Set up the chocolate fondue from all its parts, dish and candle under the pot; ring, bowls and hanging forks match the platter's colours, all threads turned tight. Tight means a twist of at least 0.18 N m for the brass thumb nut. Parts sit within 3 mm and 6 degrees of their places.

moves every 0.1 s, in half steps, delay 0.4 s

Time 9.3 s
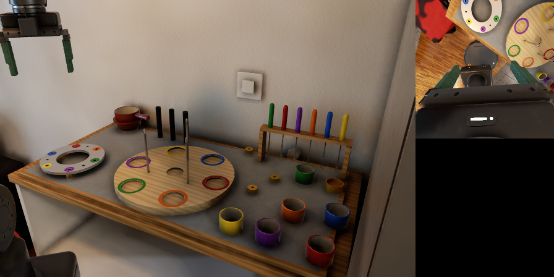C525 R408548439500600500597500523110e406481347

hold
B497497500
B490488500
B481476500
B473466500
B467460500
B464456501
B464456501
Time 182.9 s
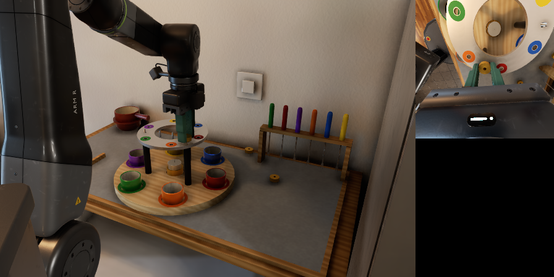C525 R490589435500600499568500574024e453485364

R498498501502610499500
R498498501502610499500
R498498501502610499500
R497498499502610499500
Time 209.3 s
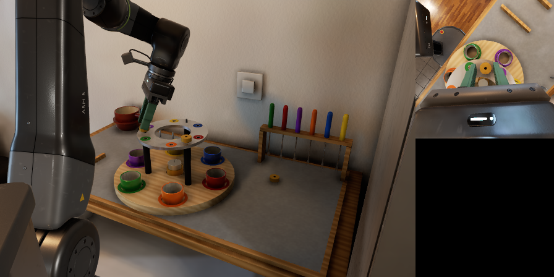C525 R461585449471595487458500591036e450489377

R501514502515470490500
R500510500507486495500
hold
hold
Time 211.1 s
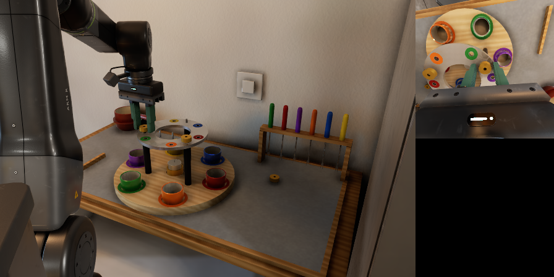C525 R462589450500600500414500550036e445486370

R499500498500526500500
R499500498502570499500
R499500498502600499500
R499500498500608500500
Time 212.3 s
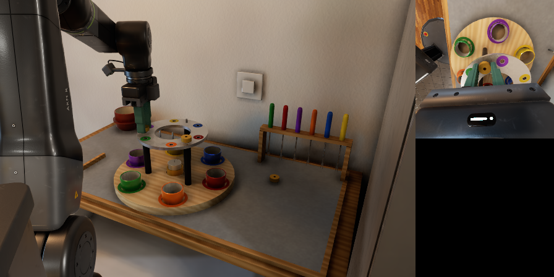C525 R462589450500600500546500589025e445486370

R500500500502610499500
R500500500502608499500
R501500497500608500500
R501500497500610500500
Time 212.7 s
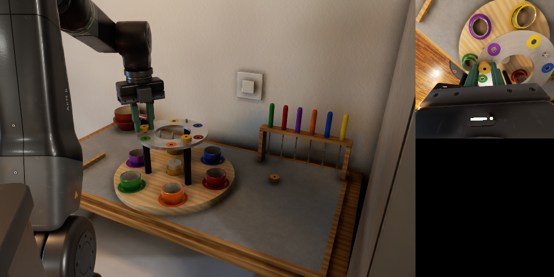C525 R462589450500600499597500525025e445486370

R499500498502610499500
R499500498502610499500
R499500498500610500500
R499500498500610500500
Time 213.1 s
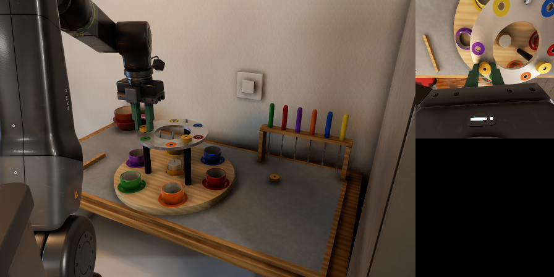C525 R462589450500600500583500444024e445486370

R499500498502610499500
R499500498502610499500
R499500498502610499500
R500500500502610499500
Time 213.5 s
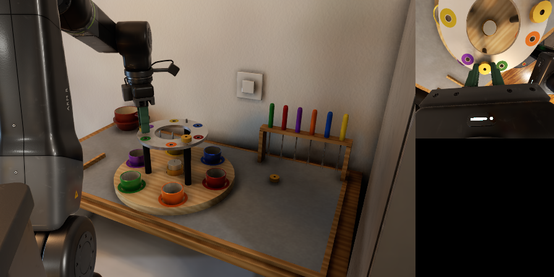C525 R462589450500600500513500401024e445486370

R500500500502610499500
R500500500502610499500
R500500500502584499500
R500500500502540499500
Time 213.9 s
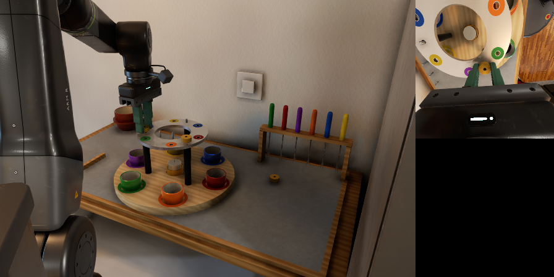C525 R462589450500600500443500418024e445486370

hold
hold
R500500500500500500510
R500500500500500500509
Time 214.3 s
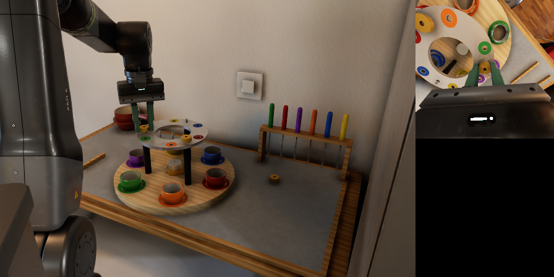C525 R462589450500600500404500473024e446486370

hold
hold
hold
hold
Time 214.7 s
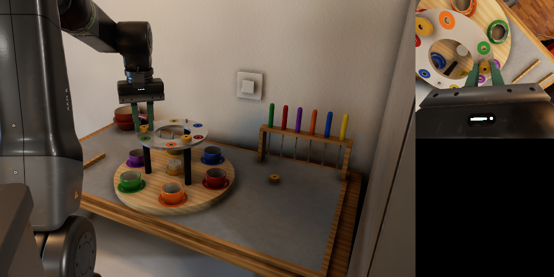C525 R462589450499600500403499475024e446486370

R499498498502492499500
R499498498502452499500
R499498498500410500500
R499500498499394498500
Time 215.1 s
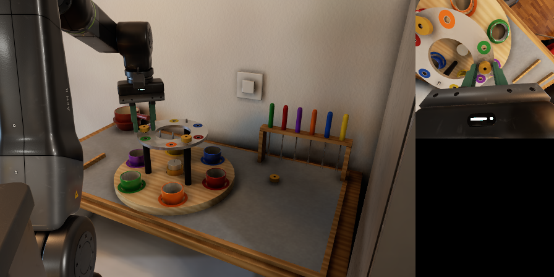C525 R462589450500600500403500475033e446486370

R499500498500392500500
R499498498500390500500
R501498497500390500500
R499498498500390500500
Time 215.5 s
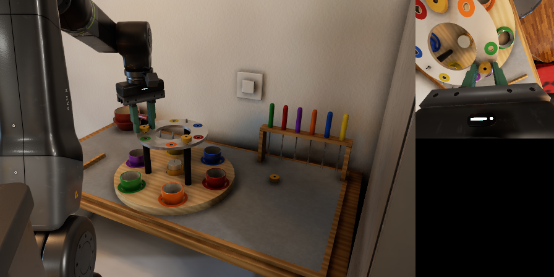C525 R462589450500600500425500434033e445486370

R499498498500390500500
R499500498500390500500
R499500498500390500500
R499500498499390498500
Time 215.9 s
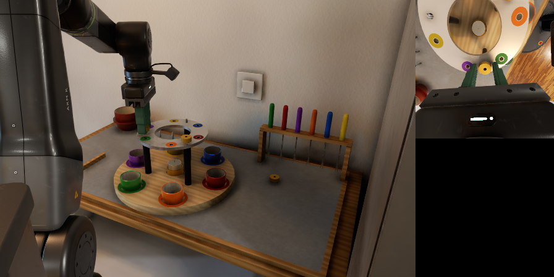C525 R462589450500600500510500401033e445486370

R501498497499392498500
R499498498498392501500
R499498498498390501500
R499500498500390500500
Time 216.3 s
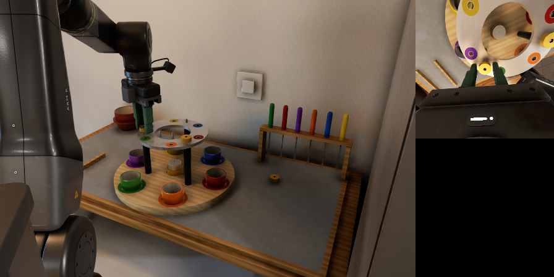C525 R462589450500600500575500433033e445486370

R499500498500390500500
R499498498500390500500
R499498498500390500500
R499500498500390500500
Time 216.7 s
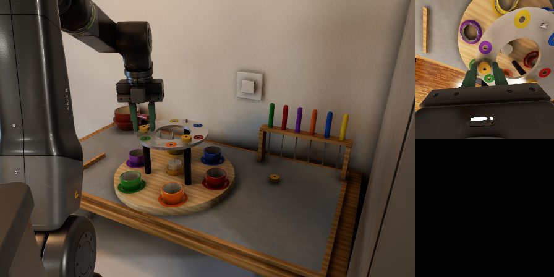C525 R462589450500600500599500511033e445486370

R499500498500390500500
R501498497500390500500
R501498497500390500500
R499498498500390500500
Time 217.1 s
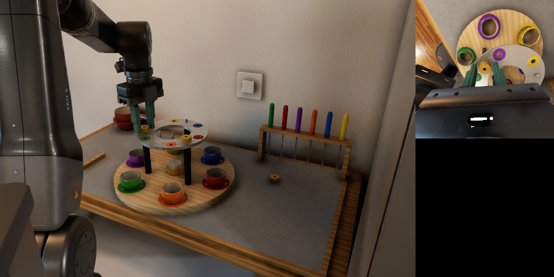C525 R462589450500600500557500582033e445486370

R499500498500390500500
R499500498500392500500
R499498498500400500500
R499498498500436500500
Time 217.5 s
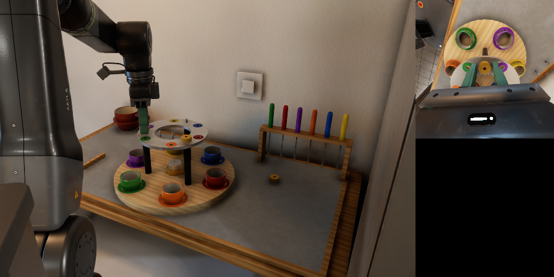C525 R462589450500600500466500594033e445486370

hold
hold
hold
R499500498500500500483
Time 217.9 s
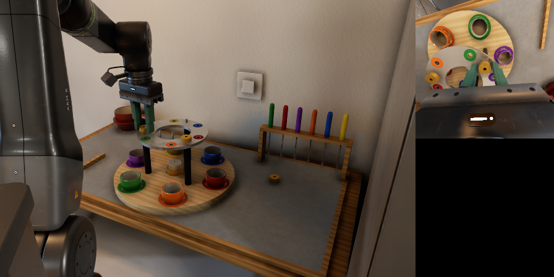C525 R462589450500600500414500551033e445486370

hold
hold
hold
hold
hold
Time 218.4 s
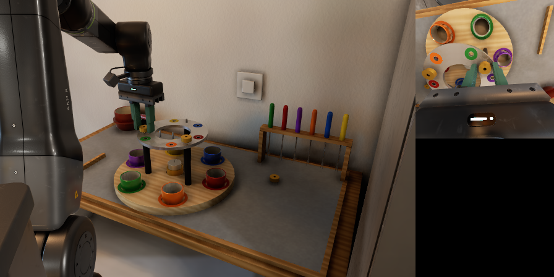C525 R462589450500600500413500550030e445486370

R499498498500526500500
R499498498502570499500
R499498498502600499500
R499498498500608500500
R499498498500610500500
R499498498502610499500
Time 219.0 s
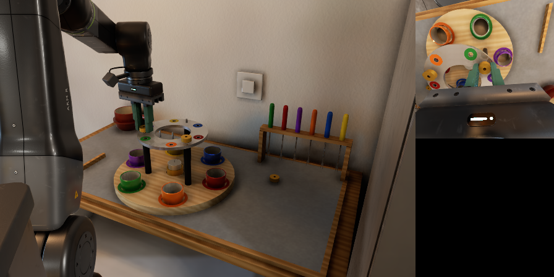C525 R462589450500600500422500563024e445486370

R499498498502610499500
R499498498500610500500
R499498498502610499500
R500498500502610499500
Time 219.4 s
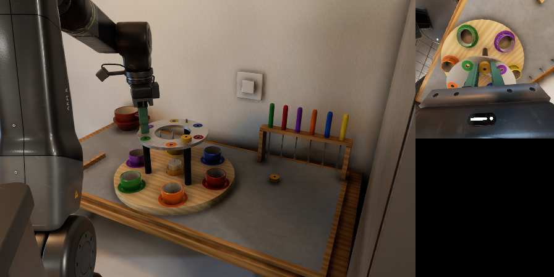C525 R462589450500600500484500599024e445486370

R500498500500610500500
R500498500502610499500
R500498500502610499500
R500498500502610499500
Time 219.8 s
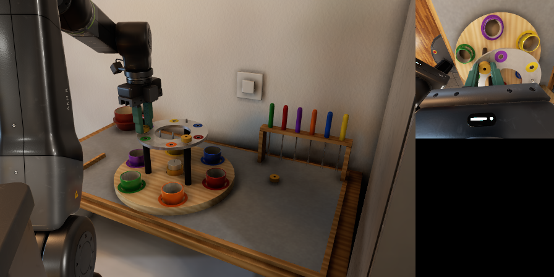C525 R462589450500600500563500578024e445486370

R500498500502610499500
R500498500502610499500
R500498500502608499500
R502498499502608499500
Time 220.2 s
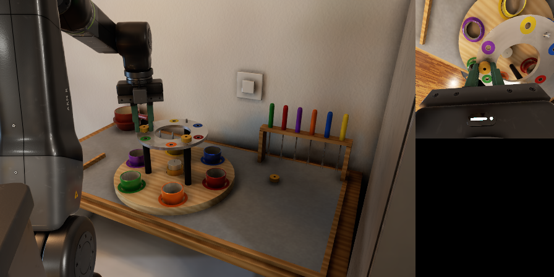C525 R462589450500600500600500494024e445486370

R502498499502610499500
R502498499499610498500
R502498499499610498500
R502498499502610499500
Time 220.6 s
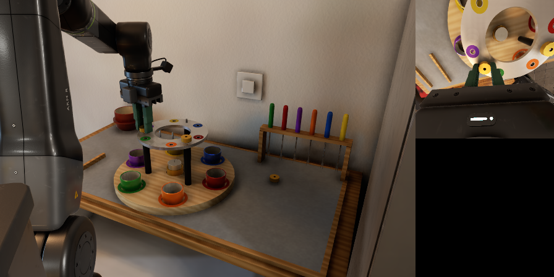C525 R462589450500600500570500428024e445486370

R502498499502610499500
R501498497499610498500
R501498497499610498500
R501498497502610499500
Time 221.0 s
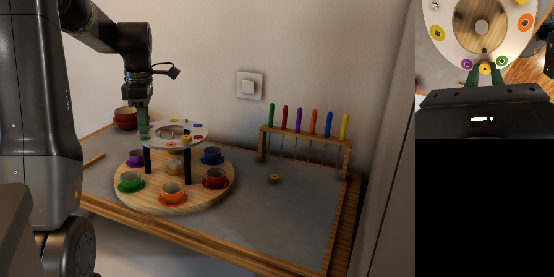C525 R462589450500600500482500402024e446486370

R501498497500584500500
R501498497499540498500
hold
hold
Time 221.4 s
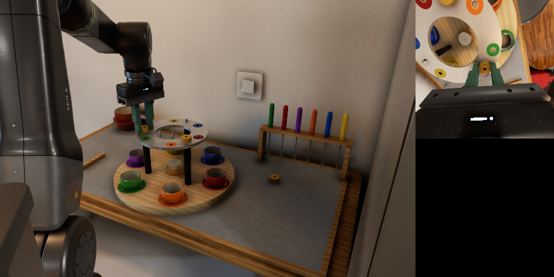C525 R462589450500600500420500439024e445486370

R501498497500500500510
R501498497500500500509
hold
hold
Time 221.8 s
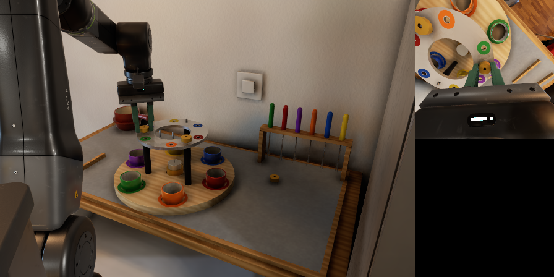C525 R462589450500600500403500474024e445486370

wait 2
R499500498500492500500
R497500499500452500500
R499498498500412500500
R499498498500394500500
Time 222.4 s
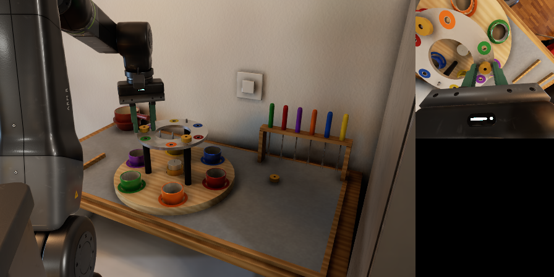C525 R462589450500600500403500474033e446486370

R499498498500390500500
R499500498500390500500
R499500498500390500500
R499500498500390500500
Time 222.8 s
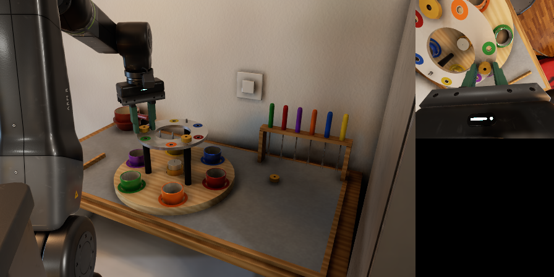C525 R462589450500600500418500442033e446486370

R499498498500390500500
R499498498500390500500
R499498498500392500500
R499500498500392500500
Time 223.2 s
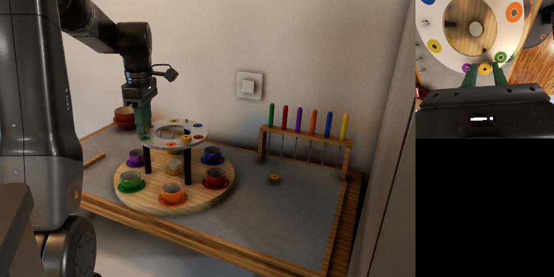C525 R462589450500600500489500401033e445486370

R499500498500390500500
R501498497500390500500
R501498497500390500500
R500498500500390500500
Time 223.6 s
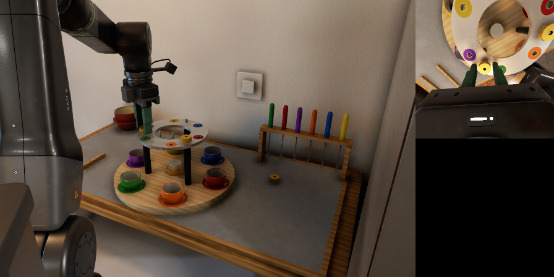C525 R462589450500600500567500426033e445486370

R500500500499390498500
R499500498499390498500
R499498496500390500500
R499498498500390500500
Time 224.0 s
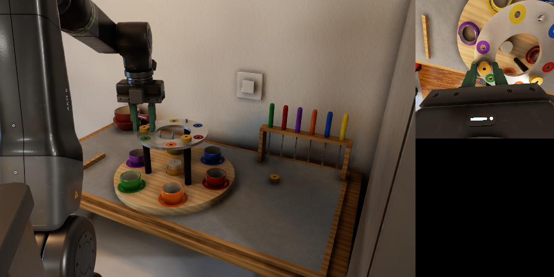C525 R462589450500600500600500501033e446486370

R499498498500390500500
R499500498500390500500
R499500498500392500500
R499498498500392500500
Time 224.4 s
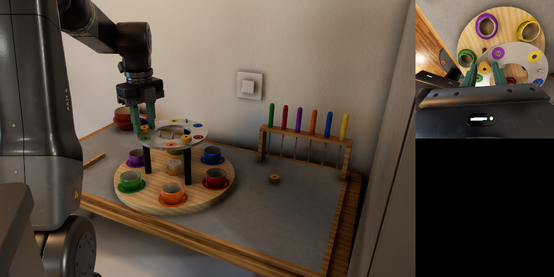C525 R462589450500600500565500576033e445486370

R499498498500390500500
R499498498500390500500
R499500498500398500500
R499500498500436500500
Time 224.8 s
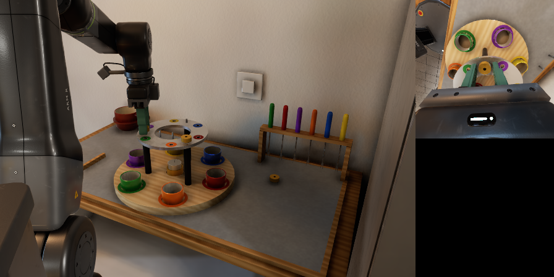C525 R462589450500600500477500597033e445486370

hold
hold
hold
R502498499500500500483
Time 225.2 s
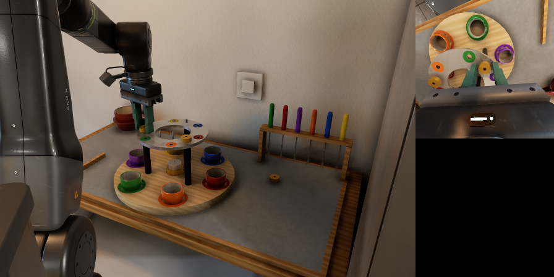C525 R462589450500600500415500553033e445486370

hold
R499498498
hold
hold
hold
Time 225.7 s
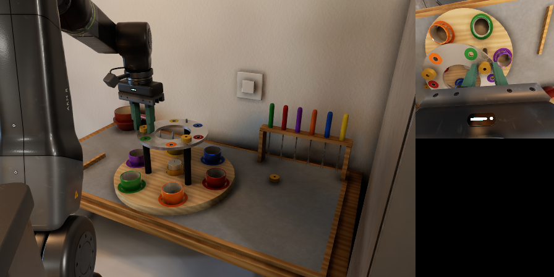C525 R462589450500600500413500550033e445486370

R499500496500526500500
R499500496500570500500
R499500498500600500500
R499500498500610500500
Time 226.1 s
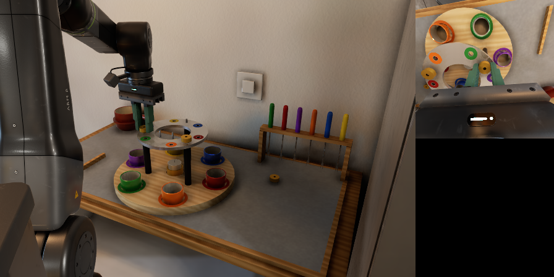C525 R462589450500600500413500550024e445486370

R499500498500610500500
R499500498500610500500
R499500498500610500500
R499500498500610500500
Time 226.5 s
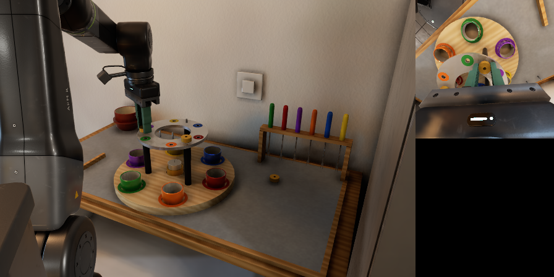C525 R462589450500600500463500593024e446486370

R497500499500610500500
R498500501499610498500
R498500501500610500500
R500500500502610499500
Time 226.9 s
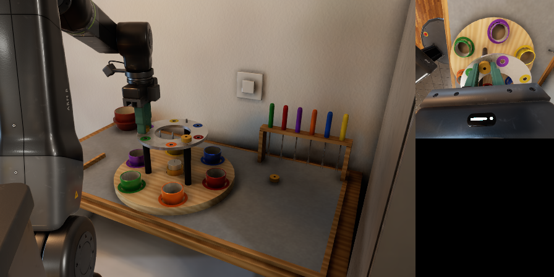C525 R462589450500600500545500589024e446486370

R500500500502610499500
R500500500502610499500
R500500500502610499500
R500500500502610499500
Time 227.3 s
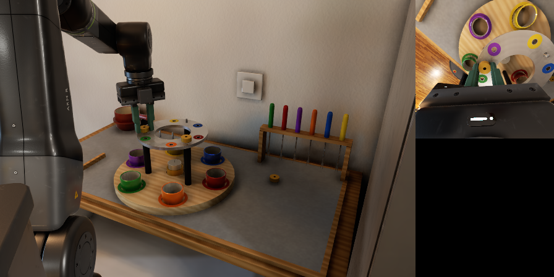C525 R462589449500600500594500535024e445486370

R500500500502608499500
R502500499501608497500
R502500499499610498500
R502500499500610500500
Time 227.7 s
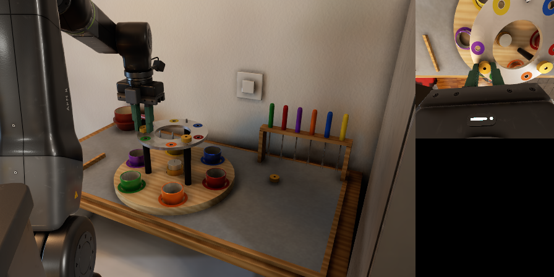C525 R462589449500600500583500444024e445486370

R502500499500610500500
R502500499500610500500
R502500499500610500500
R502500499500610500500
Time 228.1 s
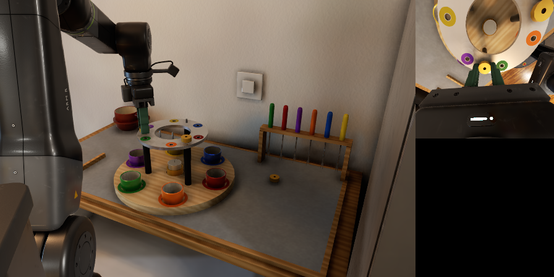C525 R461589450500600500514500401024e445486370

R501500497500610500500
R501500497500610500500
R501500497499586498500
R501500497499540498500
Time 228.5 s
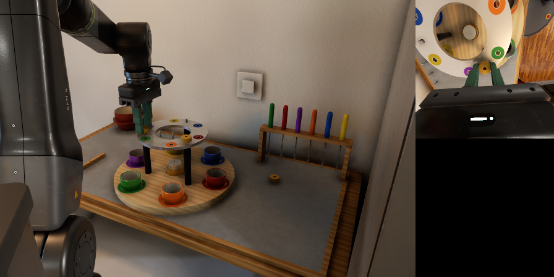C525 R462589450500600500435500424024e445486370

hold
hold
R501500497500500500510
R501500497500500500509
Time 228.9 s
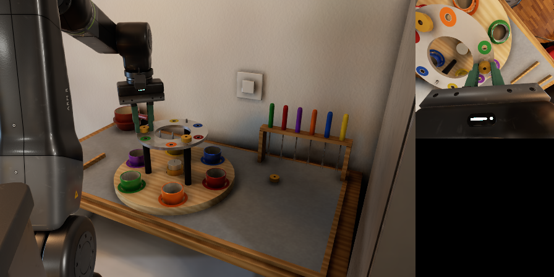C525 R462589450500600500403500474024e445486370

hold
hold
R499498498500492500500
R499498498500454500500
R499498498500412500500
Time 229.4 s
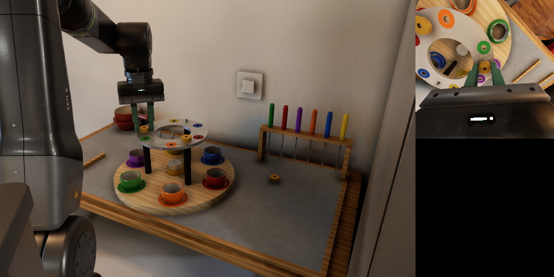C525 R462589450500600500403500474035e446486370

R499498498500394500500
R499498498500390500500
R499500498500390500500
R499500498500390500500
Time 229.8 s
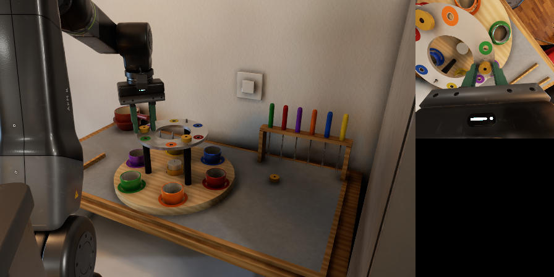C525 R462589450500600500413500451033e446486370

R499498498500390500500
R499498498500390500500
R499500498500390500500
R499500498500390500500
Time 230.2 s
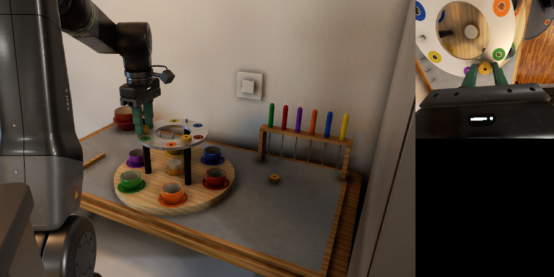C525 R462589450500600500478500402033e445486370

R499498498500390500500
R501498497500390500500
R501498497500390500500
R499498498500392500500
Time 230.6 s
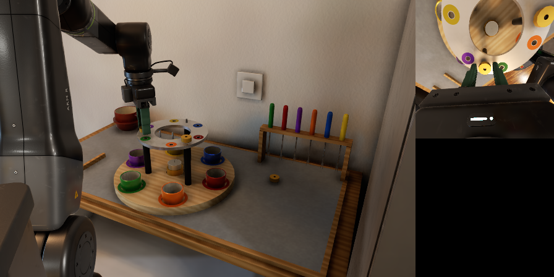C525 R462590450500600500559500419033e445486370

R499498498500392500500
R499500498499390498500
R499500498499390498500
R499500498500390500500
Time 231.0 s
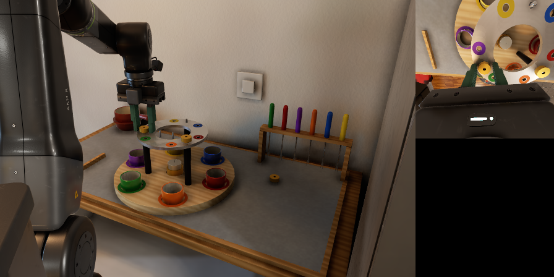C525 R462589450500600500598500480033e446486370

R499498498500390500500
R499498498500390500500
R499498498500390500500
R499500498500390500500
